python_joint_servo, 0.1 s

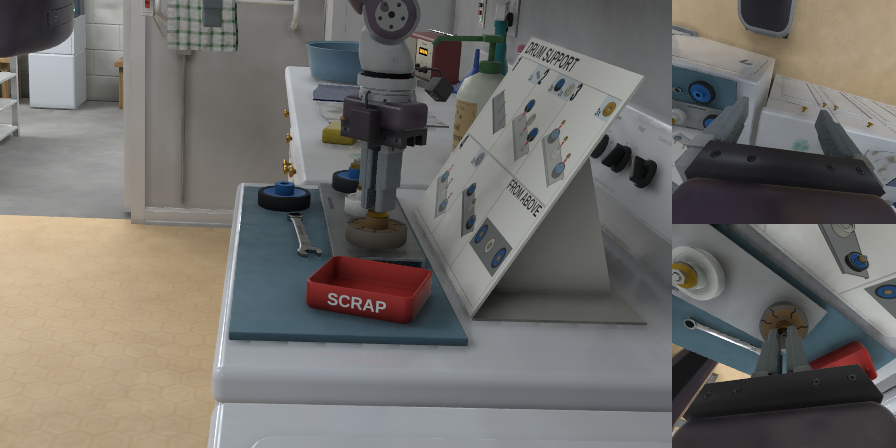R joints 12 62 12 66 0 40 128, 552 -297 79, 0 0 -100, 64 -77 0, 12. L joints -1 10 15 125 0 30 1, 355 184 252, 1 0 -100, 0 100 0, 94. Torso joints 900. Base. Camera 325 -1399 370, 15 95 -28, 99 -14 6
right.servo_j([0.214, 1.088, 0.206, 1.157, -0.005, 0.690, 2.236])
right.gripper.move(0.012)
left.servo_j([-0.013, 0.177, 0.254, 2.183, 0.004, 0.521, 0.009])
left.gripper.move(0.094)
torso.move(0.900)
base.move(0.000, 0.000, 0.000)

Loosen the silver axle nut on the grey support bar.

right.servo_j([0.213, 1.087, 0.209, 1.153, -0.005, 0.691, 1.827])
right.gripper.move(0.000)
left.servo_j([-0.013, 0.178, 0.254, 2.182, 0.004, 0.521, 0.009])
